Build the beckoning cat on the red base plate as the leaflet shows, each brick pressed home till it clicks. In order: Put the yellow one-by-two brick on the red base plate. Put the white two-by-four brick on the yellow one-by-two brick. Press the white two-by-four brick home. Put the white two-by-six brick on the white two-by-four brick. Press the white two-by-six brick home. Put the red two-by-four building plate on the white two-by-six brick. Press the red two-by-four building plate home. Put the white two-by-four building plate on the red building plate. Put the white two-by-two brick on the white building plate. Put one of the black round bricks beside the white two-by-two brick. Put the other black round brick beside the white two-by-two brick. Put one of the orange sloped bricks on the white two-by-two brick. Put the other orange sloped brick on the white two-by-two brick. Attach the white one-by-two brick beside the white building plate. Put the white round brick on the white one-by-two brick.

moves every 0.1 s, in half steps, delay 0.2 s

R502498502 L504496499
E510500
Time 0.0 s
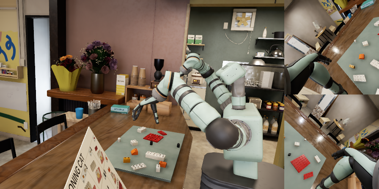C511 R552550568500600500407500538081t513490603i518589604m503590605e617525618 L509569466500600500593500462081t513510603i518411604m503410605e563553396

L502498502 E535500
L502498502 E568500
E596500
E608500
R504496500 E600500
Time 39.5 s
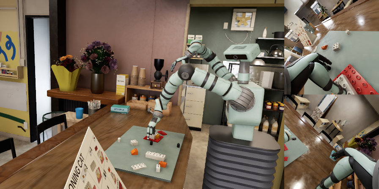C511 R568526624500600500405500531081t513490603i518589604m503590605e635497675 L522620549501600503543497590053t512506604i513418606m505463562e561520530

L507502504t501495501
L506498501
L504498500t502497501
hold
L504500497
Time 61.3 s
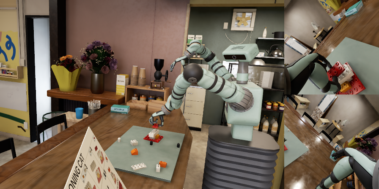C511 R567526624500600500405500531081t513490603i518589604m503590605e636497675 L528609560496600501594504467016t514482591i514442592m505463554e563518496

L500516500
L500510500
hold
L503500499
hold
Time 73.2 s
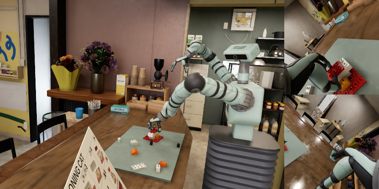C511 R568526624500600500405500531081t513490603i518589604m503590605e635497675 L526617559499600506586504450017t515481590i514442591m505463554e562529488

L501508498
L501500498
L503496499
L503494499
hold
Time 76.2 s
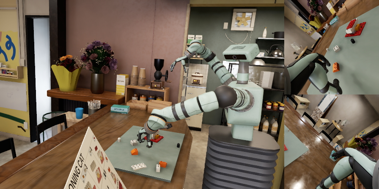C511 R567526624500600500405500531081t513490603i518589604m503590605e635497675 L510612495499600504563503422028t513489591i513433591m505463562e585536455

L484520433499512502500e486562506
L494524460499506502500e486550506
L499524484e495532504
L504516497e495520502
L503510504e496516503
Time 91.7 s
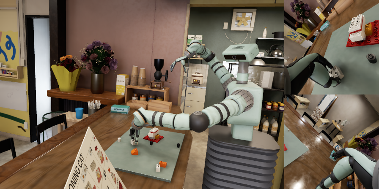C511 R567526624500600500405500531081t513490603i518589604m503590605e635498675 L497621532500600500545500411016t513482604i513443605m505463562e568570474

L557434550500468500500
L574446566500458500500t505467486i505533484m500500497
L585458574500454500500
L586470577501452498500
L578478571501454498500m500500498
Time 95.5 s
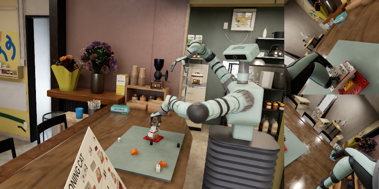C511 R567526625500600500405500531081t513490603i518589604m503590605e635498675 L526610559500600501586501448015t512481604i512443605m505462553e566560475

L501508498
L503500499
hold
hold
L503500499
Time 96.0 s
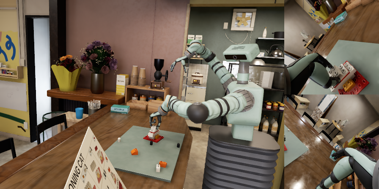C511 R567526625500600500405500531081t513490603i518589604m503590605e635498675 L526609559500600500586500448015t512481604i512443605m505462553e566560475

hold
Lt503474491i505525490
Lt501491498i502509498
Lt500501500i500499500
Lt500501500i500499500
L503498499t500501500i500498500
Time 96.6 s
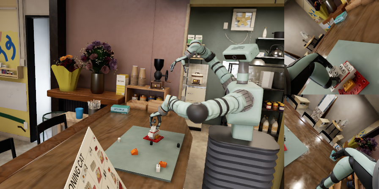C511 R567526625500600500405500531081t513490603i518589604m503590605e635498675 L526609559500600501585500448016t513482604i512443605m505462553e566560475

L502490501t500502500i500498500
L503480499t500506500i500495500m500500501
L502466496t500507500i500493500m500501505
L501458489500498500500t500504500i500495500m500502506
L495468463500492500500t500501500m500501506
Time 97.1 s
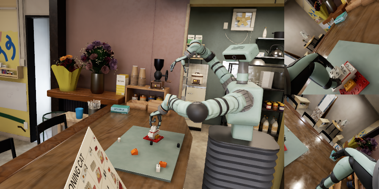C511 R567526624500600500405500531081t513490603i518589604m503590605e635498675 L526607559500600500585500448024t512486604i512438605m505462553e566559475

L490488434500488500500t500499500m500500505
L485512408500484500500
L484528401500482500500
L488536428498486499500m500500501
L495540463497492501500
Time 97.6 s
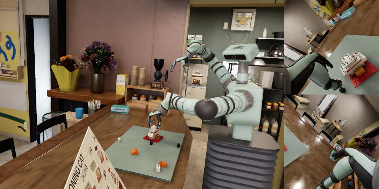C511 R567526625500600500405500531081t513490603i518589604m503590605e635498675 L523604543500600501590500457027t512488604i512434605m505464561e572553465

L498534487
L501522498
L504512502500500500500
L504504502
hold
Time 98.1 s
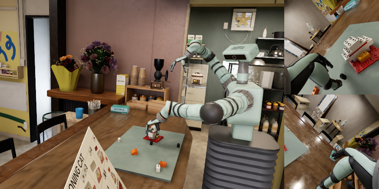C511 R567526624500600500405500531081t513490603i518589604m503590605e635498675 L522613535500600500592500462027t512488604i512434605m505464562e577555461

hold
L502498501
hold
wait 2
L504496502
hold
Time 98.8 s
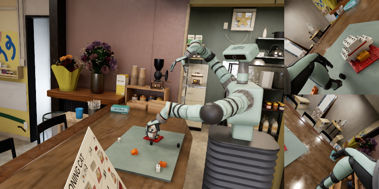C511 R567526624500600500405500531081t513490603i518589604m503590605e635498675 L522614535500600500592500462027t512488604i512434605m505464562e577556461

hold
L504506502t500497500i500503500
L504516502t500495500i500505500
L502524501
L502526501t500496500i500504500
L503522499t501497500i501504500
L503516499t501486497i502514497m500500498
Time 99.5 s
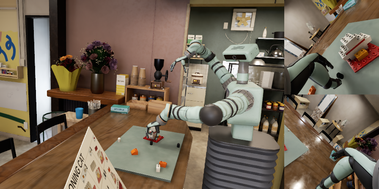C511 R567526624500600500405500531081t513490603i518589604m503590605e635498675 L522618535500600500592500462021t512484604i512438605m505464562e577558461

L504510502t500498500i500502500m500500501
L504504502i500497501m500500501
L502500501
hold
hold
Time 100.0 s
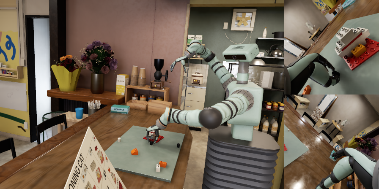C511 R567526624500600500405500531081t513490603i518589604m503590605e635498675 L522623535500600500592500462012t513478604i513443605m505464562e577561462

L503498499t500498500i499504499
Lt500495500i499506499
L503498499i500506500
Lt500496500
Lt500496500i500504500
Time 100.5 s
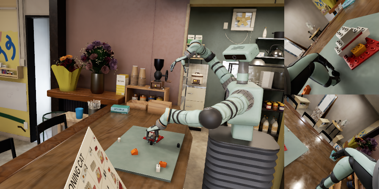C511 R567526624500600500405500531081t513490603i518589604m503590605e635498675 L522623535500600500592500462011t513477604i512444605m505464563e577561462

Li501506500
Lt500496500
L502494501t500498499i500502499
L502488501t501494498i501506497m500500498
L504476502t501492497i501507497m500500497
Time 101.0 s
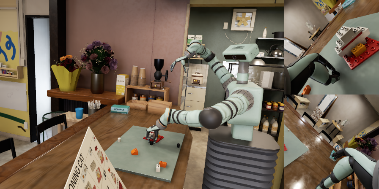C511 R567526624500600500405500531081t513490603i518589604m503590605e635498675 L522623535500600500592500462005t513474605i513449606m505464563e577561462

L504448509
L505422521500504500500i501507498m500500497e490460506
L511416549500508500500m500500497e478466520
L515422571500512500500e467482537
L514450568500512500500m500500497e467492537
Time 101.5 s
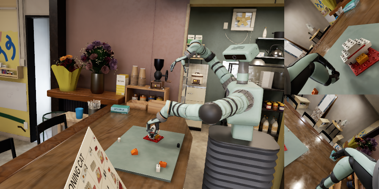C511 R567526624500600500405500531081t513490603i518589604m503590605e635498675 L522613537500600500592500461004t513473604i513449605m506464560e576556462

L512482554500510500500e472506535
L506506531
L504514509m500500498
L504514500
L503506499
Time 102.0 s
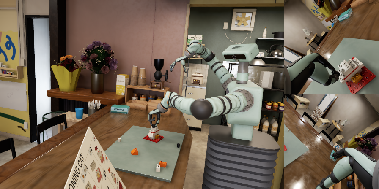C511 R567526625500600500405500531081t513490603i518589604m503590605e635497675 L524603552500600500588500453004t513473604i513449605m506463556e569554470

L503504499m500499498
hold
hold
hold
hold
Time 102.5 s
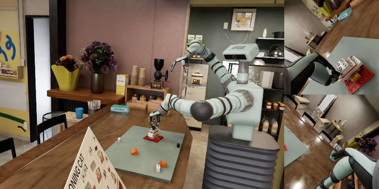C511 R567526624500600500405500531081t513490603i518589604m503590605e635497675 L525606552500600500588500453005t513473604i513449605m506462553e569556470

L504500505
L506504510
L505504507
L503502504
L504502502
L502502501
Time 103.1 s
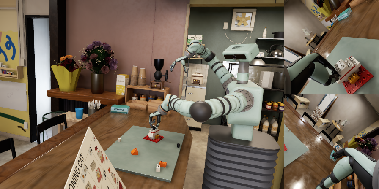C511 R567526624500600500405500531081t513490603i518589604m503590605e635497675 L525607553500600500588500453005t513473604i513449605m506462553e568557471

L504500500
hold
hold
L502500501
hold
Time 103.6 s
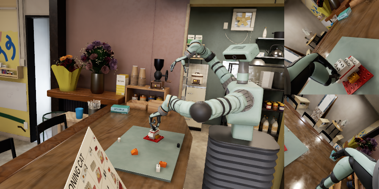C511 R567526624500600500405500531081t513490603i518589604m503590605e635497675 L525608553500600500588500453004t513473604i513449605m506462553e568557471

hold
L502498501
L502496501
hold
L504496500
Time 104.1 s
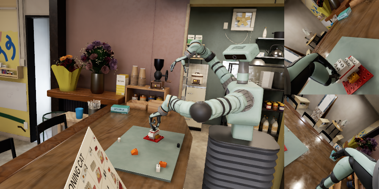C511 R567526624500600500405500531081t513490603i518589604m503590605e635497675 L525608553500600500588500453004t513473604i513449605m506462553e568558471

L504498500
hold
L504498502
L504500500
hold
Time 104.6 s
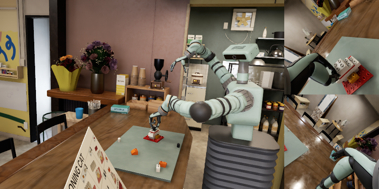C511 R567526624500600500405500531081t513490603i518589604m503590605e635497675 L525608553500600500588500453005t513473604i513449605m506462553e568558471

L502500501
hold
hold
L500500500t501492498i501509497
L500502500t502489497i502512496
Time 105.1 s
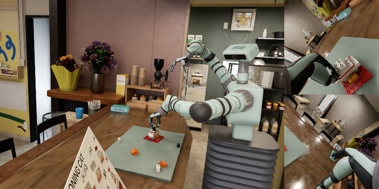C511 R567526624500600500405500531081t513490603i518589604m503590605e635497675 L526608553500600500588500453004t513473604i513449605m506462553e568558471

L503506499t502488497i502513496
L503512499
hold
hold
L502502501
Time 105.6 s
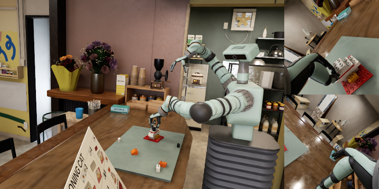C511 R567526624500600500405500531081t513490603i518589604m503590605e635497675 L525609553500600500588500453004t513473604i513450605m506462553e568558471

L502500501
hold
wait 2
L503500499t500493498i501506498
Lt500501500i500501500
Li500499500
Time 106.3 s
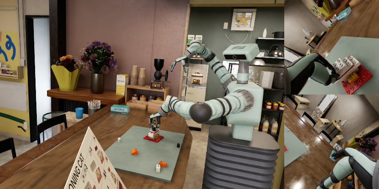C511 R567526624500600500405500531081t513490603i518589604m503590605e635497675 L525609553500600500588500453005t513474604i513450605m506462553e568558471

L502498501t500502500i500499500
L502490501t500502500i500498500
L503480499t500503500i500497500
L505466498500502500500t500506500i500493500m500501504
L514460494500504500500t500504500i500493500
L538468479500512500500m500500505
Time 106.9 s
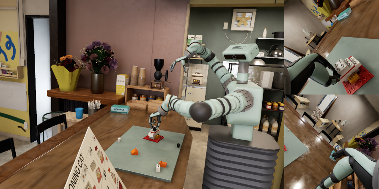C511 R567526624500600500405500531081t513490603i518589604m503590605e635497675 L525607553500600500588500453010t513477604i513447605m506462553e568557471

L565480462500522500500m500500505
L590496446500530500500m500500505
L605508438500536500500
L608520437500538500500m499500502
L600528444499534497500
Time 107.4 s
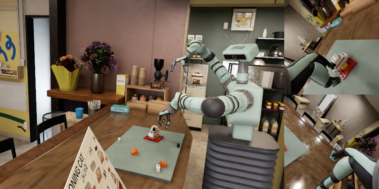C511 R567526624500600500405500531081t513490603i518589604m503590605e635497675 L541602544499600500578501437016t513481604i513441605m506463561e578549460

L571534460499524497500m500500501
L542536477501516498500
L521532491
L507524499
L502514501498500499500
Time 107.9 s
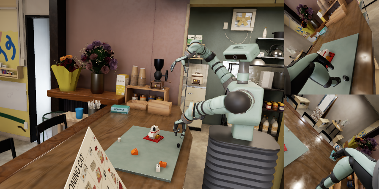C511 R567526624500600500405500531081t513490603i518589604m503590605e635498675 L560611532500600501561501421016t513481604i513441605m505464562e595540448

L503506499
hold
hold
hold
hold
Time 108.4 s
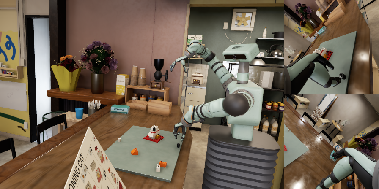C511 R567526624500600500405500531081t513490603i518589604m503590605e635497675 L560614532500600500561500421016t513481604i513441605m506464562e594542448

L504508502
L504518502
L504524500
L504524500
L503522499
L502516501
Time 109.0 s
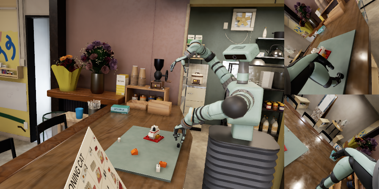C511 R567526624500600500405500531081t513490603i518589604m503590605e635497675 L560617532500600500561500421016t513481604i513441605m506464562e594545449

L504510502
L502504501
L502500501
hold
hold
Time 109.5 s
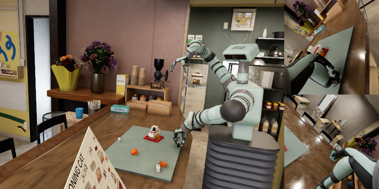C511 R567526624500600500405500531081t513490603i518589604m503590605e635497675 L560623532500600500561500421016t513481604i513441605m506464562e593549449

L502498501t500497500i500503500
Lt500495500i500505500
hold
Lt500496500i500505500
Lt500496500i500505500
Li500505500
Lt499496500i500505500
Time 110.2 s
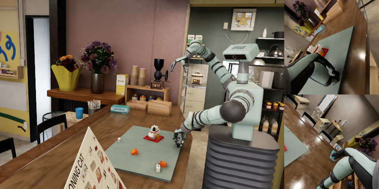C511 R567526624500600500405500531081t513490603i518589604m503590605e635497675 L560623532500600500561500421009t513476604i513445605m506464562e593549449

Lt500499499i500503499
Lt500495498i501506498m500500499
Lt501492498i502508497m500500497
L504490502t501492498i501507498
L504478502t501492498m500500497
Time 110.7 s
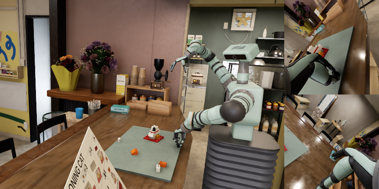C511 R567526624500600500405500531081t513490603i518589604m503590605e635497675 L560623532500600500561500421006t513475604i513449606m506463562e593549449

L497456505500498500500m500500497
L490436515500496500500
L473426538500490500500i501508497m500500497
Re502500501 L453428559500484500500e446512535
L437446577500478500500e417534558
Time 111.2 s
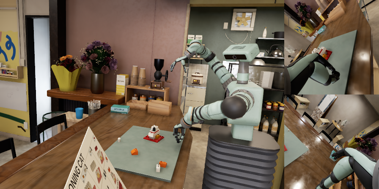C511 R567526624500600500405500531081t513490603i518589604m503590605e635497675 L560616533500600500562500421004t513473604i513450605m506463558e593544449

L426464588500474500500i501507498m500500498
L424474593501474503500
L429484587501476503500
L447496567501480503500m500499498
L468510544501486503500
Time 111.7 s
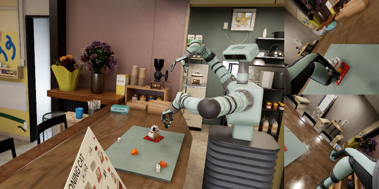C511 R567526624500600500405500531081t513490603i518589604m503590605e635497675 L541602554501600500577499436004t513473604i513450605m506463555e572552466

L484516521
L497518505
L501514498
L501508498
L502504501
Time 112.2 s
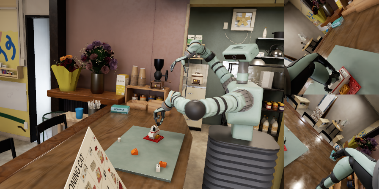C511 R567526625500600500405500531081t513490603i518589604m503590605e636497675 L533604565500600500583500444005t513473604i513450605m506462553e564558478

hold
hold
hold
hold
hold
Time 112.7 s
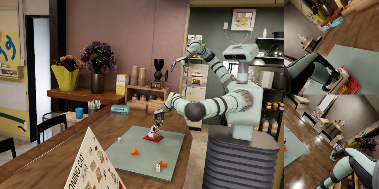C511 R567526625500600500405500531081t513490603i518589604m503590605e635497675 L532606565500600500583500444005t513473604i513450605m506462553e564559478

hold
L503498499
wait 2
L498500495
L496504491
L497504492
L500502496
L500502500
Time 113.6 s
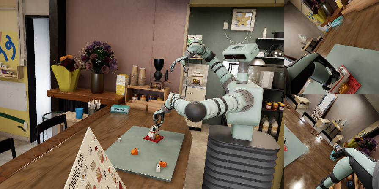C511 R567526625500600500405500531081t513490603i518589604m503590605e635497675 L532607564500600500583500444005t513473604i513450605m506462553e565559477

hold
hold
L504498500
hold
L503500499
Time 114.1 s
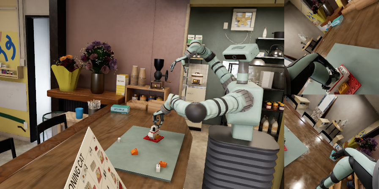C511 R567526624500600500405500531081t513490603i518589604m503590605e635497675 L531608563500600500583500444005t513474604i513450605m506462553e565560477

hold
hold
L502504501t501491498i502509497
L502510501t501488496i502512495
L502508501t501487496i502513495
